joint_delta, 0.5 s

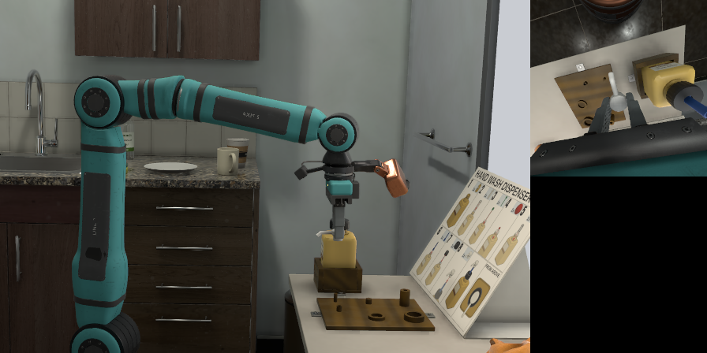R joints 36 -4 104 1 78 -13, 514 -327 162, 3 -1 -100, 40 92 1, 27. Camera -359 -1790 549, 42 89 -16, 91 -42 3

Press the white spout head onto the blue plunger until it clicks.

R399507405493605607488
